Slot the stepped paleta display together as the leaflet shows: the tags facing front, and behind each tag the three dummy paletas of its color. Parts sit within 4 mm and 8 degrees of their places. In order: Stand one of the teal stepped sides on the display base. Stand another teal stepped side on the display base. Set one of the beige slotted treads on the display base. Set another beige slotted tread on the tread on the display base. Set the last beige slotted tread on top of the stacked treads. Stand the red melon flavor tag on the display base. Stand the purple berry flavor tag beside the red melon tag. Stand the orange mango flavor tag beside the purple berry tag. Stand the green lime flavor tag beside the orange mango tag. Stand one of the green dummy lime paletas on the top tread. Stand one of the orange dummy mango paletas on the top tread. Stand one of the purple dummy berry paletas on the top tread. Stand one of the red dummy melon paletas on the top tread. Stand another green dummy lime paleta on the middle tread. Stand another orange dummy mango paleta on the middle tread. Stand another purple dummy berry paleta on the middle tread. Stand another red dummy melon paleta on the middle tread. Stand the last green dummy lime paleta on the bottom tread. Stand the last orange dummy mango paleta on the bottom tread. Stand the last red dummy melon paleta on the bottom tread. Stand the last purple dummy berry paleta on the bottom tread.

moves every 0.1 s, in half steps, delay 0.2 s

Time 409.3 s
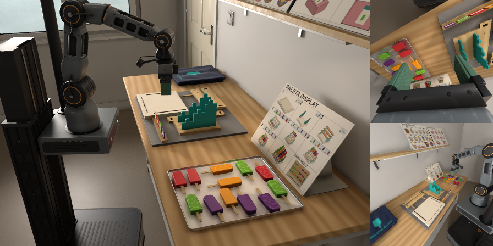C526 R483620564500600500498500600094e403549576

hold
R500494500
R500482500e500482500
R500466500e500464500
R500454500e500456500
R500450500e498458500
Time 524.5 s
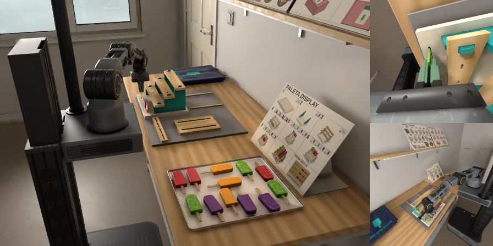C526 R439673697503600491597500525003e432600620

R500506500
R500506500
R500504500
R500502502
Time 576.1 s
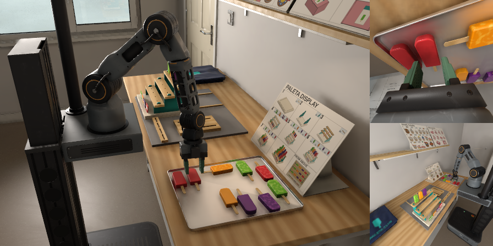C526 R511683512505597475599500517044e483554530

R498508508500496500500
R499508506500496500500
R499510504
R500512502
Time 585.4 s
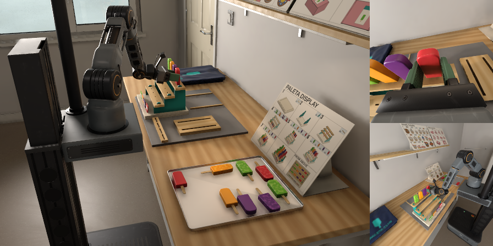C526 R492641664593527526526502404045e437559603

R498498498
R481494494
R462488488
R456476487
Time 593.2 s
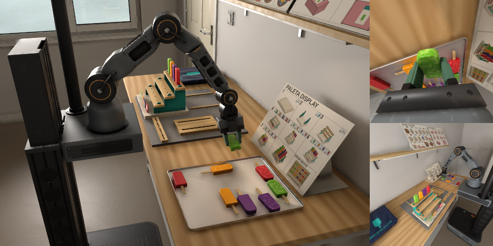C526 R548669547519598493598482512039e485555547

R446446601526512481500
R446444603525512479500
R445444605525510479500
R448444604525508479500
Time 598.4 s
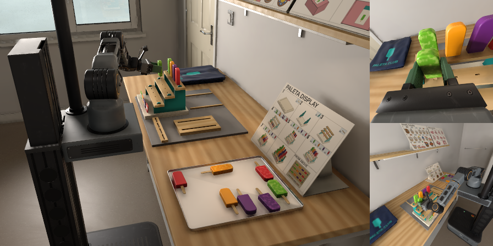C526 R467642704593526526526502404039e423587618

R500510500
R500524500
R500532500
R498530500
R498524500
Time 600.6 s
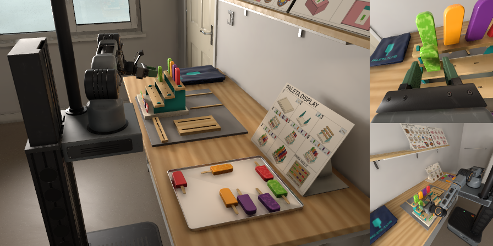C526 R460647703593526526526502404048e420589619

R490394498
R491380496
R498384489502496498500
R512402480501492496500
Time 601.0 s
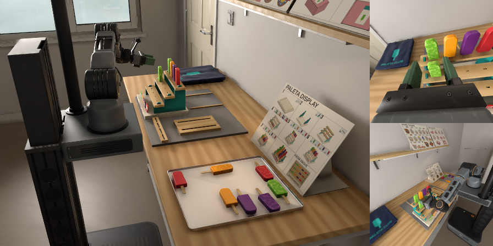C526 R458627702593526526526502404048e419578615

R536426467493490492500
R553450452482486490500
R575474436470480488500
R592494423462478486500
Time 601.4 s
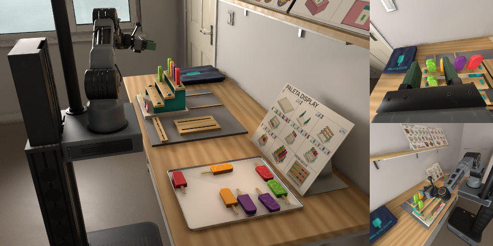C526 R462608696592523532533498406048e421561606

R601514415460480488500
R604530413457482491500
R606542412457484493500
R604548411458484497500
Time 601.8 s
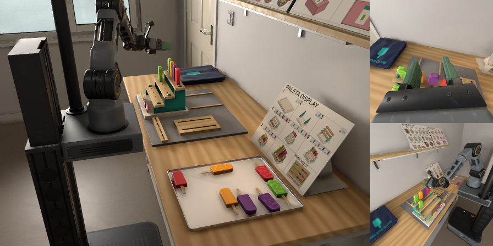C526 R483608679589525539546468417048e430547593

R600548412461486500500
R596548410463488502500
R594550401462488504500
R587550398464490507500
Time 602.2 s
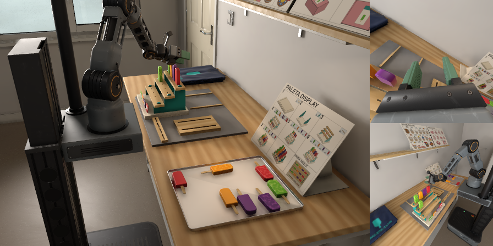C526 R506618659585535540553443437048e441542584

R578550392463490509500
R573550386463488511500
R564550380467490513500
R556550377468492516500
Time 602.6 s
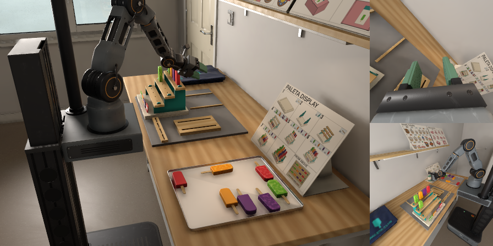C526 R524630636579550535561432461048e451541576

R547548373468492518500
R539548371470492518500
R532548366472492519500
R526548364473492521500
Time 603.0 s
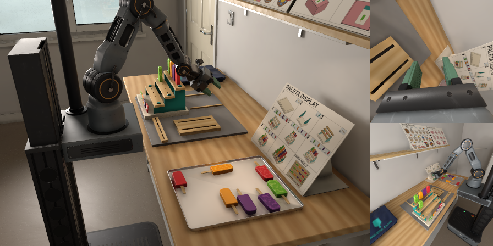C526 R536641608569567526572432483048e459540567

R519546361473494523500
R513546360475496523500
R505544360479496524500
R500542361481496525500
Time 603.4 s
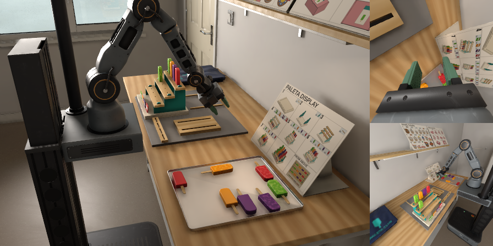C526 R542651578556582514582443501048e467541557

R497542358483496523500
R493544358483496523500
R491544357485498523500
R493542356485498523500
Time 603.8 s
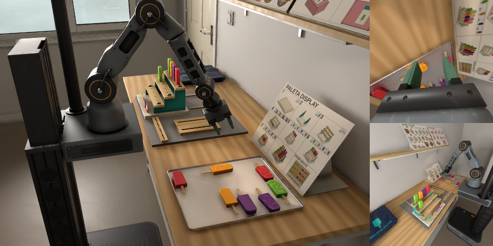C526 R542660547540592504591460511048e473544546

R495540358485494523500
R494540360485494523500
R496538364485494521500
R497536369486492520500
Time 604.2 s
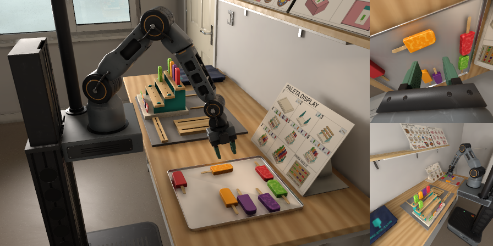C526 R540669516522597494596479518048e480551531

R497534389488492518500
R498534414489494514500
R501534445492496509500
R503532474497498505500
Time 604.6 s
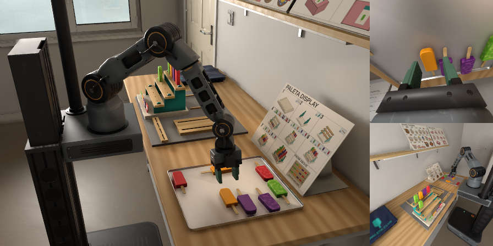C526 R538677489508599486597496525048e485561518

R504520493
hold
hold
hold
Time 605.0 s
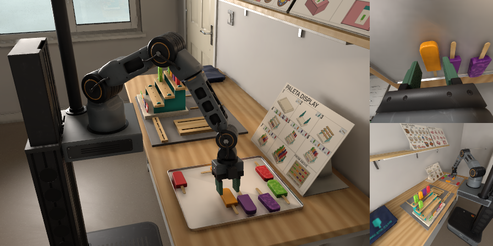C526 R538683483504599484597500526048e488568513

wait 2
R500502502
R499504506
R498506508
R496506509
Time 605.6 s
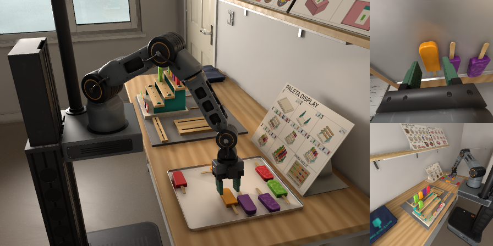C526 R538683483504599484597500526048e488568514

R496506509500502500500
R498504510
R498506508
R499508504
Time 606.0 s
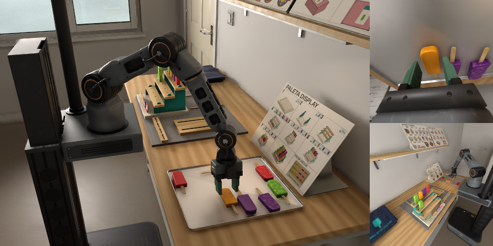C526 R538684485504599484597500525048e489568514

R500510502
R500512502
R500512500
R500512500
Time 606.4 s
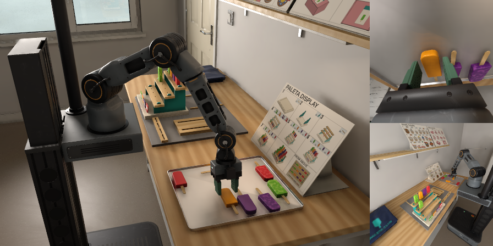C526 R537686486504599484597500525048e489569515

R500510500
R500510500
R500510500
hold
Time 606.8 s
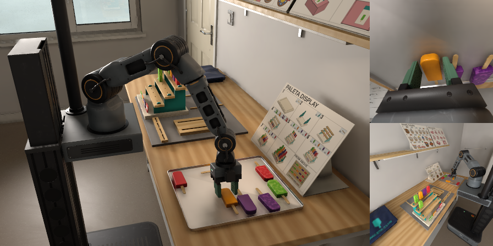C526 R537688486504599484597500525048e490571514

hold
hold
R500500500500500500460
R500500500500500500460
R500500500500500500460
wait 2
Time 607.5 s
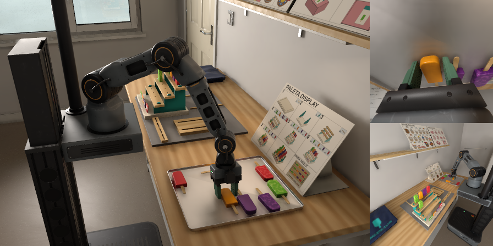C526 R537690486504599484597500525048e491572514

R500500500500500500460
hold
hold
hold
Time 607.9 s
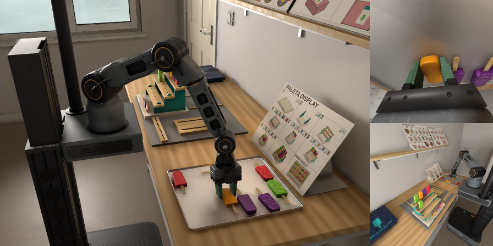C526 R537690486504599484597500525039e491572514

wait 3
R500478500
R500456502
R496450511500492502500
R489458524497484505500
R483464541496472509500
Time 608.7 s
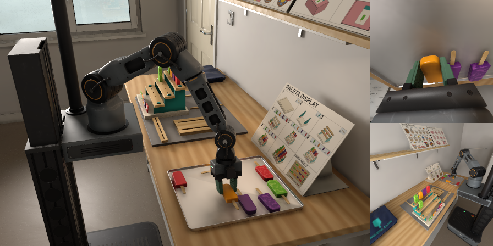C526 R537684487504599484597500526039e489568515

R476470558497460516500
R470474575496450522500
R466474587493440523500
R463472590493436525500
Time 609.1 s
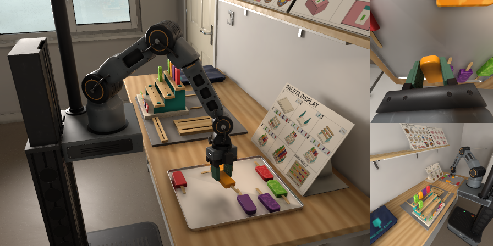C526 R533676497500598481587510549039e486560521

R463472588493436525500
R464474584493436523500
R466476585491434523500
R466476583492432521500
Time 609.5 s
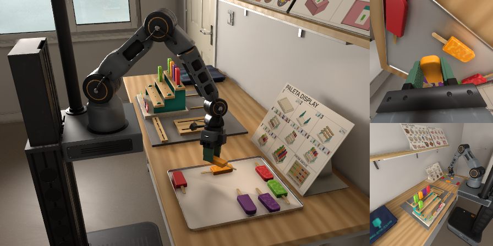C526 R525670517493596473551527582039e483553534

R469474579490434520500
R470474577488434518500
R471476580488434518500
R471476580486434518500
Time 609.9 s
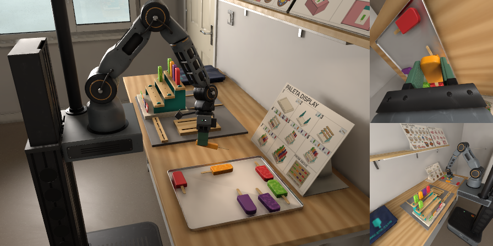C526 R518665535495592462499538592039e477548547

R474476578487434516500
R474476578487434514500
R474476576485434511500
R475476579483432511500
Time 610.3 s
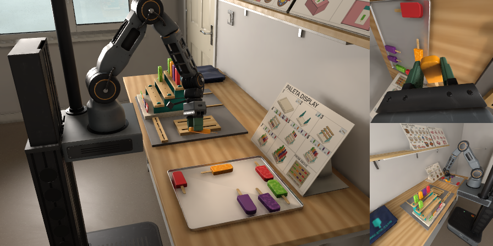C526 R511659553506588452450544574039e470544559

R475476579482434508500
R477476581482434507500
R475476583482434507500
R474474586481432504500
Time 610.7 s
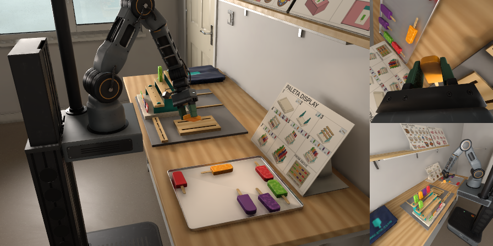C526 R506654571526582449418547533039e460541568

R473472588479434502500
R473472592478434499500
R472472596478434497500
R469470602477434495500
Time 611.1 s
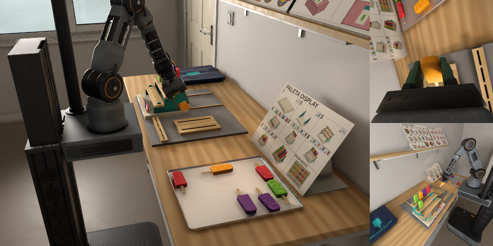C526 R500648590549575455413546481039e450540574

R467468608475436491500
R466468615476436489500
R463466621474436486500
R461462627475438483500
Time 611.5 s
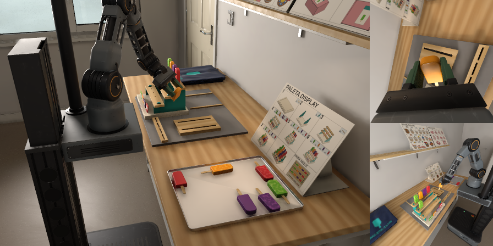C526 R492641614571565473437541434039e441540580

R458460632476442479500
R456460634477446475500
R456462634477450471500
R458462634480456469500
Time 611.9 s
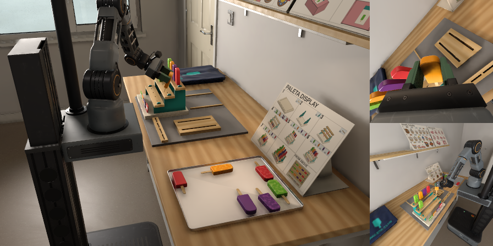C526 R483632642587550497480530407039e433543587

R458466634482462468500
R465480621484470470500
R471496608485476472500
R486518585488484477500
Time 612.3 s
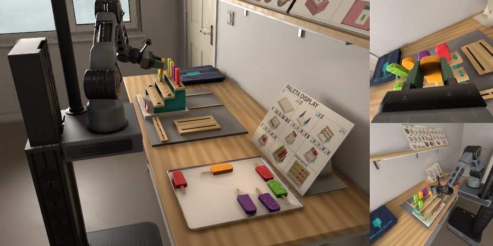C526 R473624671594530519515515402039e427552598

R498534561491490484500
R507540534494496491500
R511538515
R509524504498500500500
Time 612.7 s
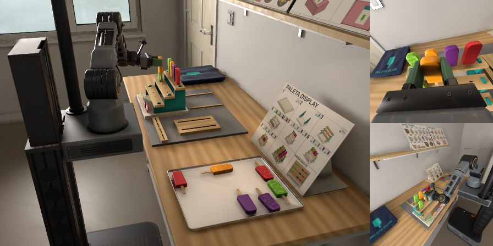C526 R469629689595518526526503404039e424566609

hold
hold
hold
hold
hold
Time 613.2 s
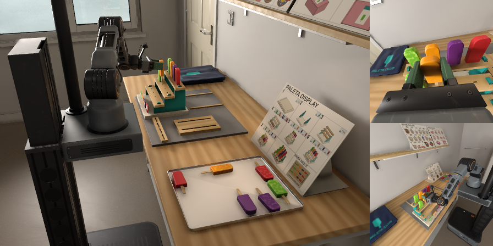C526 R471633690595517526526502404039e425571612

R502502498
R503504496500502498500
R503504496
R503504496
R503504496
R502506498
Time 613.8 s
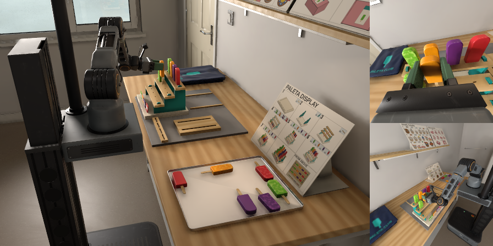C526 R471633689595516526526502403039e425571612

R500506500
R500506500
R500508500
R500510500
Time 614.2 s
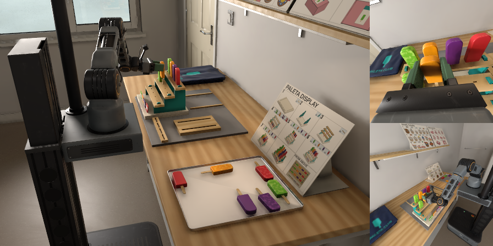C526 R472635689595516525526502403039e425572612

R500510498
R500508498
hold
hold
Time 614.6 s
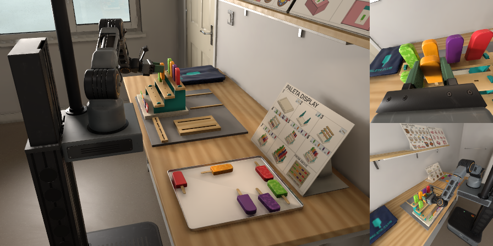C526 R471637689595516526526502403039e425573613

hold
R500512500
R500524500
R500530500
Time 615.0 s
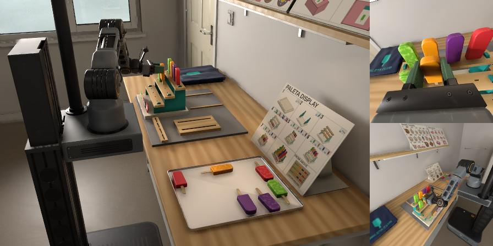C526 R472637689595516526526502403039e425573613

R500530500
R500526498
R500518500500500500510
R500508500
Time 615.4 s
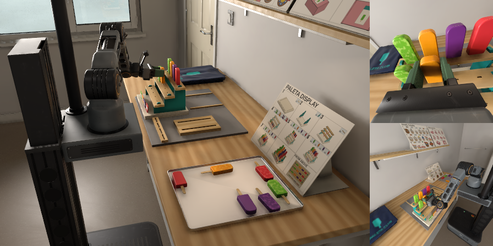C526 R471643689595516525525502403039e425578615

hold
hold
hold
hold
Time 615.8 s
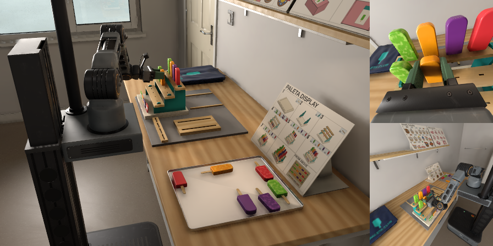C526 R472646689595516525525502403039e425579616

R496498497
R477492493
R457486489
R454478486
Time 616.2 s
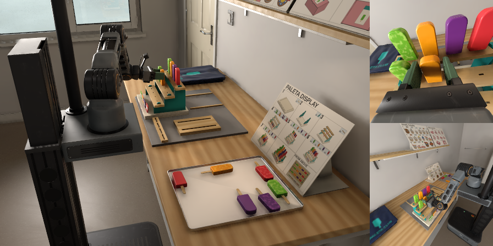C526 R471646689595516525525502403049e425579616

R462472484498500500500
R481478472491502502500
R501490455483506505500
R522502431474512507500
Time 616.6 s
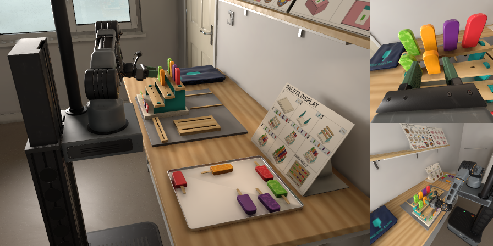C526 R462641686595516526526501403049e420574613

R540512406467518510500
R551518384460524514500
R558522367456528517500
R560524361455532521500
